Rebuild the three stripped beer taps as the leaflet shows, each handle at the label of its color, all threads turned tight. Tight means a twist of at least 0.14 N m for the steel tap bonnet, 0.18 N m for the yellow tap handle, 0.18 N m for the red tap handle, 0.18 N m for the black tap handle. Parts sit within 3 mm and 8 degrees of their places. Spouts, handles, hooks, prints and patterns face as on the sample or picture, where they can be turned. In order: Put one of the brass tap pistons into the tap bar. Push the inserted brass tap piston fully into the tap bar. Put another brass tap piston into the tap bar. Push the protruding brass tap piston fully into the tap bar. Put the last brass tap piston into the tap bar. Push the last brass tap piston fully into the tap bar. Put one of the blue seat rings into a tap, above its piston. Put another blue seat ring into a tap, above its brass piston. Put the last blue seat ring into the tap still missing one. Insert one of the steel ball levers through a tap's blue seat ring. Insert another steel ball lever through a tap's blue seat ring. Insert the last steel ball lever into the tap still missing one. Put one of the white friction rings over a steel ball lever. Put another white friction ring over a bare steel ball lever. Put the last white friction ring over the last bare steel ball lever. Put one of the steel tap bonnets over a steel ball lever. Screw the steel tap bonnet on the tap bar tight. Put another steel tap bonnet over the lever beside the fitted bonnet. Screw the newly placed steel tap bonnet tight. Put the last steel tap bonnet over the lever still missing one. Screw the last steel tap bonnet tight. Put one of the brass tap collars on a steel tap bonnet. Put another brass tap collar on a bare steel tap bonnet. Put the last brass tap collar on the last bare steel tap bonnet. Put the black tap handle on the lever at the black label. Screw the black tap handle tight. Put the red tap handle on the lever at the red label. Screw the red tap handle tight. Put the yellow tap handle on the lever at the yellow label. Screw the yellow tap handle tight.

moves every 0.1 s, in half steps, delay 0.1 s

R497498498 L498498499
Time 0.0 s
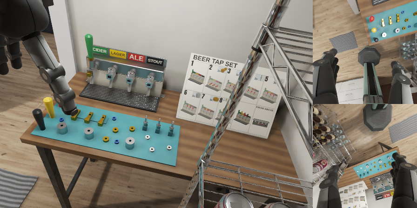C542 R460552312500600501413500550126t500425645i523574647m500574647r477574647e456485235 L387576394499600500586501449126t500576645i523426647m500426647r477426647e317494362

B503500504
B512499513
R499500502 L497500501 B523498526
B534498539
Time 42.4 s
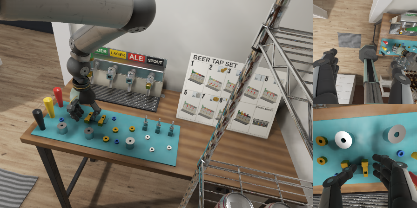C542 R447659402500600500401500516038t500471645i523527646m500527647r477527647e492539366 L357535439499600499599501483126t500576645i523426647m500426647r477426647e302453385

hold
R500510500t500503500i500497500m500496500r500497500
R502522501i500498500m500498500r500498500
R501524498t500513496i500493498m500492498r500493498
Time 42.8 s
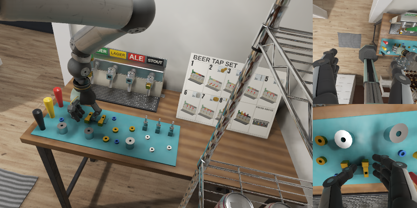C542 R448661402500600500401500516034t500473645i523525646m500525647r477526647e491540366 L356535439499600499599501483126t500576645i523426647m500426647r477426647e302453385

R500518500t500501500i500498500m500498500r500498500
R498508499500500500500t500504499i500497500m500497499r500497500
R499502497t500511497i500494499m500493499r500494499
Rt500498502i500500501m500501501r500501501
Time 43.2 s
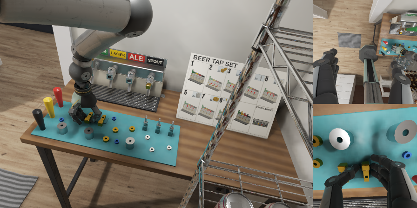C542 R448664402500600500401500516023t500480643i523521646m500520646r477521646e490542367 L357535439499600499599501483126t500576645i523426647m500426647r477426647e302453385

Rt500496502i500502501m500503501
Rt500492502
Rt500496501
Rr500504501
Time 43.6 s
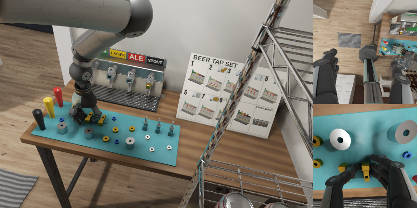C542 R448664402500600500401500516030t500475645i523523647m500523647r477521646e491542366 L357535439499600499599501483126t500576645i523426647m500426647r477426647e302453385

hold
Rt500502500i500498500m500498500r500500501
Rt500505500i500495500m500495500r500496501
Ri500495500m500495500
Rt500505500i500495500m500495500r500495500
Rt500505500i500495500m500495500r500494500
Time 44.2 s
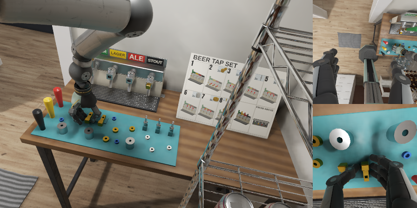C542 R448664402500600500401500516022t500479645i523518647m500519647r477519647e491542366 L356535439499600499599501483126t500576645i523426647m500426647r477426647e302453385

Rt500503499i500498499m500498499r500498499
Rt500511496i500494498m500494498r500494498
Rt500519491i500491496m500489496r500491496
R498496499t500520491i500490497m500488496r500490497
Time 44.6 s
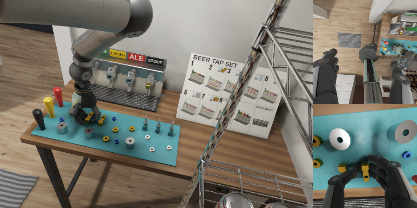C542 R448664402500600500401500516016t500484644i523513645m500517647r477515646e491542366 L357535439499600499599501483126t500576645i523426647m500426647r477426647e302453385

R503476499m500486495
R511454502t500515493m500484494
R534440511t500513495i500499500
R555438518t500511496i500502501m500485495r500492497e527454485
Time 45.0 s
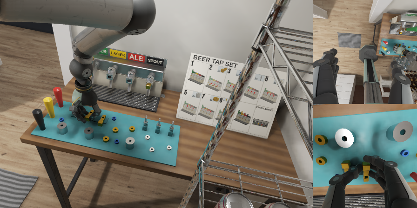C542 R450658403500600500401500516014t500487643i523505643m500518647r477514646e494537364 L356535439499600499599501483126t500576645i523426647m500426647r477426647e302453385

R568440525t500509496m500486495r500493497e527456482
R574444526t500509497i500503501r500494498e524464480
R576444527500502500500t500508497m500487496r500495498e523466477
R576444527t500507498i500502501m500488496e517466485
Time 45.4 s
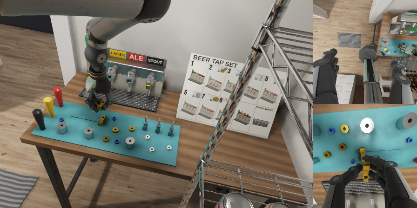C542 R466645408500600500401500516015t500486644i523507644m500518647r477514646e501528359 L357535439499600499599501483126t500576645i523426647m500426647r477426647e302453385

R570450533t500507497
R561454539i500502500m500489496r500496498
R544466545t500507497i500502500m500490496r500497499
R527480545t500506497
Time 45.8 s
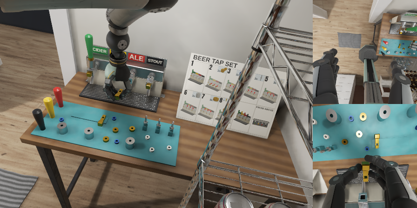C542 R481635416500600500401500517015t500485644i523509644m500517647r477514646e502522358 L357535439499600499599501483126t500576645i523426647m500426647r477426647e302454385

R513490538t500508497
R505494528t500509497i500499500m500489497r500496499
R501496513t500511496i500498500m500489496r500495498
Rm500488496
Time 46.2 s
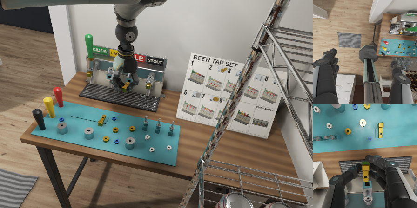C542 R484633423500600500401500517015t500484644i523510644m500517647r477514646e499523361 L357536439499600499599501483126t500576645i523426647m500426647r477426647e302454385

Rr500494498
Rt500509497r500495499
R498498499
Rt500508497i500501500r500496499
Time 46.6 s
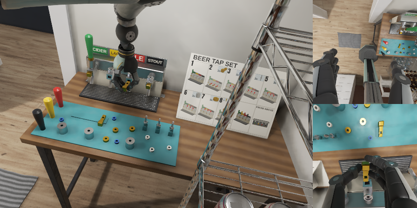C542 R484633423500600500401500517015t500485644i523508644m500517647r477514646e499523362 L357535439499600499599501483126t500576645i523426647m500426647r477426647e302453385

Rt500507497m500489496
Rt500506498m500491497r500497499
Ri500502501m500490497
Rt500506498
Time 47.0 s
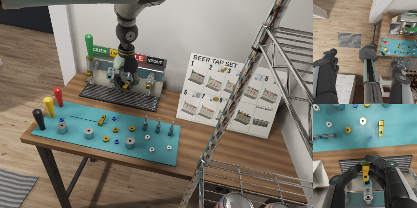C542 R484633424500600500401500517015t500484644i523509644m500517647r477514646e499523362 L357535439499600499599501483126t500576645i523426647m500426647r477426647e302454385

hold
Rt500506498r500498499
Rt500505498m500491497
hold
hold
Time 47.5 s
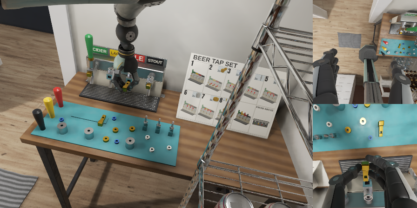C542 R484633424500600500401500517016t500484645i523510645m500517647r477514646e499523362 L357535439499600499599501483126t500576645i523426647m500426647r477426647e302453385

R498500503502498501500
R499502509502494501500t500506498
R499502512502492501500
R499502509503494502500
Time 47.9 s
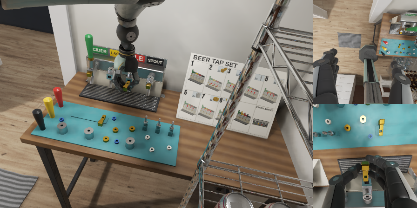C542 R484634426499600501401499513016t500484645i523510645m500517647r477514646e498523363 L357535439499600499599501483126t500576645i523426647m500426647r477426647e302453385

R500502507
R498500506
R498500506
R499500504
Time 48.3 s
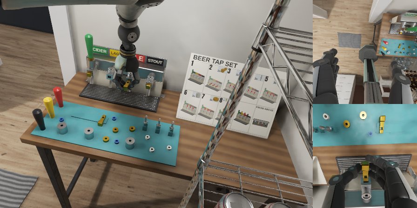C542 R484635427498600502401498512016t500484645i523510645m500517647r477514646e498524363 L357535439499600499599501483126t500576645i523426647m500426647r477426647e302453385

R499498504
R499498504
R499498504
R498498503
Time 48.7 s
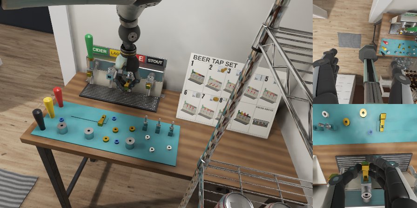C542 R485635429498600502401498512016t500484645i523510645m500517647r477514646e497524365 L357535439499600499599501483126t500576645i523426647m500426647r477426647e302453385

R499496502
R498496499
hold
hold
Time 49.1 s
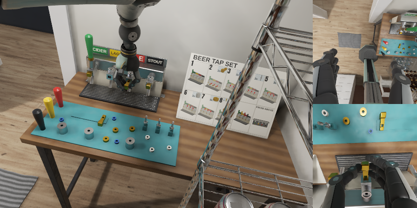C542 R485635430498600502401498512016t500484645i523510645m500517647r477514646e496524365 L357535439499600499599501483126t500576645i523426647m500426647r477426647e302453385

R499496502
R498498506
R498498506
R498496506
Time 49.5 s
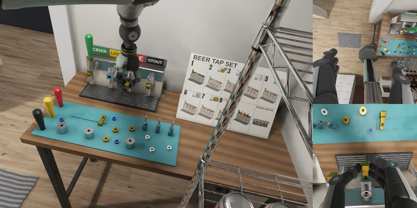C542 R485635431498600502401498512016t500484645i523510645m500517647r477514646e495525366 L357535439499600499599501483126t500576645i523426647m500426647r477426647e302453385

R499496504
hold
hold
hold
Rt500485500i500492498m500512500r500512500
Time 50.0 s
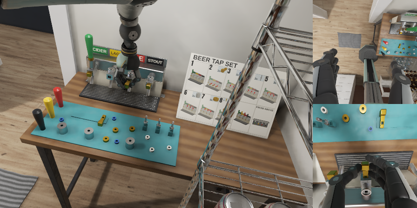C542 R485635432498600502401498512016t500484645i523510645m500517647r477514646e495525366 L357535439499600499599501483126t500576645i523426647m500426647r477426647e302453385

R498498499t500481499m500510499r500510499
Rt500482498m500510499r500510499
Rt500492500m500509500r500513500
Rt500501501m500505501r500512501
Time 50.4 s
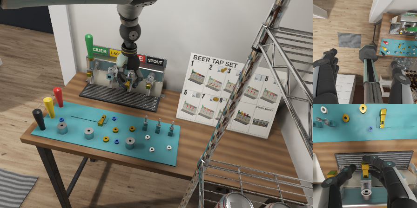C542 R485635432498600502401498512043t500467644i523503643m500528646r477526645e495525366 L357535439499600499599501483126t500576645i523426647m500426647r477426647e302453385

Rt500505501m500502500
hold
Rm500499500r500501500
hold
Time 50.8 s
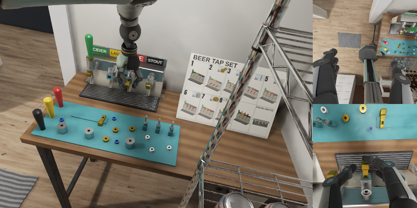C542 R485635432498600502401498512041t500471645i523503643m500530646r477534646e495525366 L357535439499600499599501483126t500576645i523426647m500426647r477426647e302453385

hold
R500496510
R503496524
R501498530
R502498528
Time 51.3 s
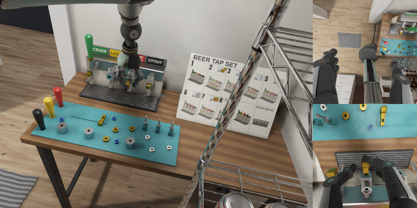C542 R486635434498600502401498512040t500472645i523503643m500529647r477534646e493525368 L357535439499600499599501483126t500576645i523426647m500426647r477426647e302453385

R501498520501498498500i500500499
R501498513
hold
hold
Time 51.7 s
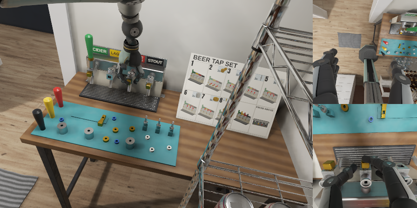C542 R486635440499600502401498512040t500472645i523502642m500529647r477534646e489526372 L357535439499600499599501483126t500576645i523426647m500426647r477426647e302453385

Ri500501501
hold
Ri500500501
Ri500500501
Ri500499501
hold
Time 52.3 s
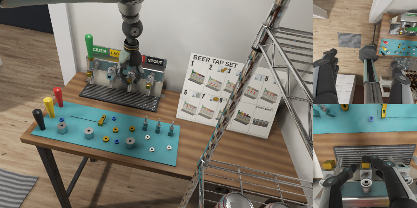C542 R486635440499600502401498512040t500472645i523503644m500529647r477534646e489526372 L357535439499600499599501483126t500576645i523426647m500426647r477426647e302453385

R496496485i500525503m500498500r500493500
R493496461i500529502e523488484
R488496439m500498500
R483496423i500509500
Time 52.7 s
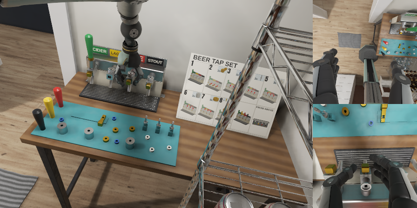C542 R485635433499600502401499512038t500472645i523527646m500528647r477528646e494524367 L357535439499600499599501483126t500576645i523426647m500426647r477426647e302453385

R472508418497502501500i500501500
R457528425497504501500i500498500
R445544428498504499500
R441548431498504499500
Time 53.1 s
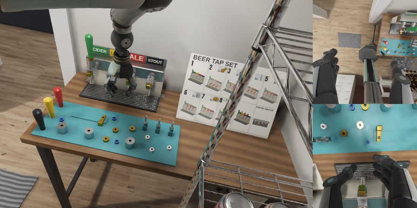C542 R478639418499600501401499513038t500472645i523528646m500527647r477528646e500525360 L357535439499600499599501483126t500576645i523426647m500426647r477426647e302453385

R443548434e498522499
R445548436498502499500e494526501
R453544444498504499500e493528503
R461542454
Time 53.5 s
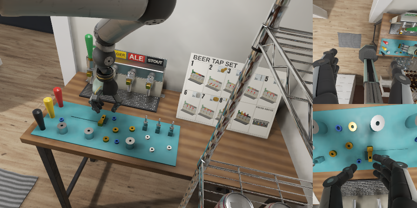C542 R465652403500600500401500516038t500472645i523527646m500527647r477528646e501532358 L357535439499600499599501483126t500576645i523426647m500426647r477426647e302453385

R473538469
R489528485
R496520492
hold
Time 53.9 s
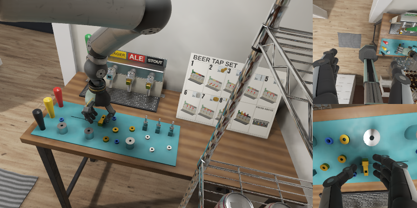C542 R462659399500600500401500517038t500472645i523527646m500527647r477528646e499536359 L357535439499600499599501483126t500576645i523426647m500426647r477426647e302454385

hold
R498498499
hold
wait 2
R498512499500502500500t500503500i500497500m500496500r500497500
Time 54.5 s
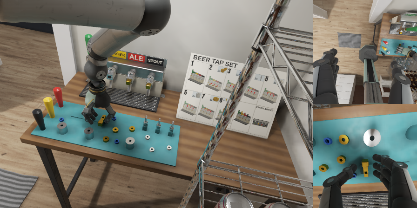C542 R462659399500600500401500517038t500472645i523527646m500527647r477528646e499536359 L357535439499600499599501483126t500576645i523426647m500426647r477426647e302454385

R499524502i500499500m500498500r500499500
R499524502t500513496i500494498m500493498r500493498
R500516500t500502500i500498500m500498500r500498500
Rt500505499i500498500m500497499r500497500
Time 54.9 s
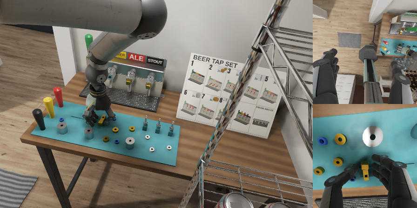C542 R462664400500600500402500518026t500479643i523523645m500522646r477523646e497539360 L357535439499600499599501483126t500576645i523426647m500426647r477426647e302454385

Rt500511497i500494499m500493499r500494499
Rt500497502i500500501m500501501r500500501
Rt500495502i500501501m500502501
Rt500492502m500504501
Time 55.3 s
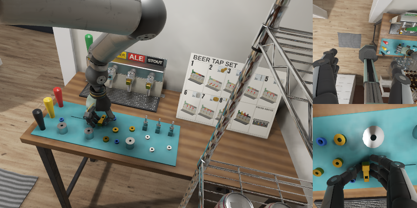C542 R462664400500600500402500518021t500481643i523521646m500520646r477521646e497539360 L357535439499600499599501483126t500576645i523426647m500426647r477426647e302454385

Rm500502500r500503501
hold
Rt500499500r500503501
Rt500501500i500498500m500498500r500500501
Rt500505500i500495500m500495500r500496500
hold
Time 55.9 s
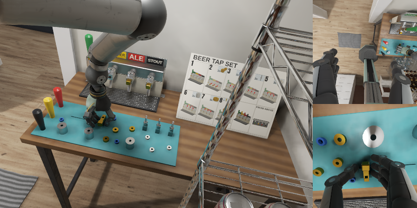C542 R462664400500600500402500518029t500476645i523522647m500522647r477521646e498539360 L357535439499600499599501483126t500576645i523426647m500426647r477426647e302454385

Rt500505500i500495500m500495500r500495500
Rt500505500i500495500m500495500r500496500
Rt500504500m500495500r500496500
Rt500503499i500498500m500498500r500499500
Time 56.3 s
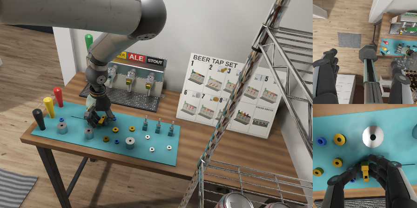C542 R462664400500600500402500518018t500481645i523516647m500517647r477517646e498539360 L357535439499600499599501483126t500576645i523426647m500426647r477426647e302454385

Rt500512495i500495498m500494497r500495498
R498496499t500520490i500491496m500489495r500491496
R497478501t500519491m500488495
R495454507t500516493i500494498m500485495r500491497
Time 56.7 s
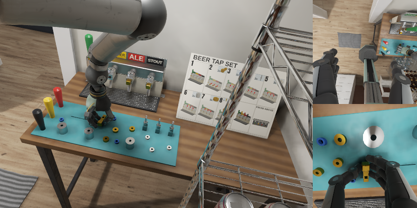C542 R462663400500600500402500518014t500486643i523509644m500518647r477514645e498539360 L357535439499600499599501483126t500576645i523426647m500426647r477426647e302454385

R494434523m500483494
R493424539t500514494e494460520
R491418552
R492424555t500513495m500484494
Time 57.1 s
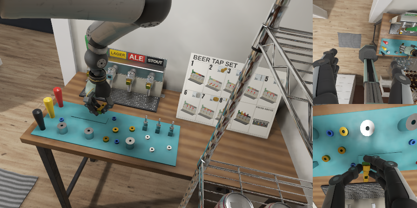C542 R461647408500600500402500517014t500487643i523505643m500518647r477514646e498530361 L357535439499600499599501483126t500576645i523426647m500426647r477426647e302453385

R494432559t500512495i500501500
R497442561t500511496i500501501m500485495r500492498
R501458559i500502501r500493498
R502476550t500510496m500486495
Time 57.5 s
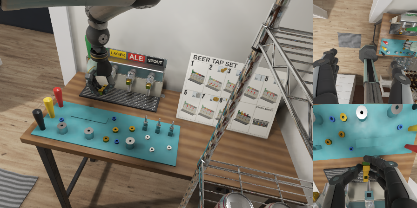C542 R461635421500600500402500518015t500486643i523506643m500518647r477514646e494525367 L357535439499600499599501483126t500576645i523426647m500426647r477426647e302453385

R502488540t500510496
R501494527t500509497i500502501m500487496r500494498
R501496513t500508497m500488496r500495498
hold
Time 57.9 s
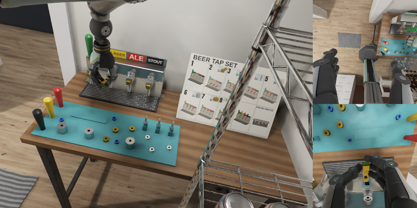C542 R461633427500600500402500517015t500485644i523508644m500518647r477514646e491525370 L357535439499600499599501483126t500576645i523426647m500426647r477426647e302453385

Rt500508497i500501500m500489496
Rt500507497i500501500r500496498
hold
Ri500501500
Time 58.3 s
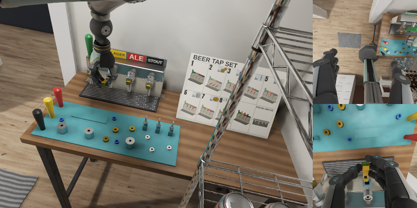C542 R461633427500600500402500517015t500485644i523509644m500518647r477514646e491525370 L357535439499600499599501483126t500576645i523426647m500426647r477426647e302453385

Rt500508497
Rt500509497m500489496
Rt500510497i500499500m500488496r500495499
Rt500510496r500494498
Ri500498500m500487496
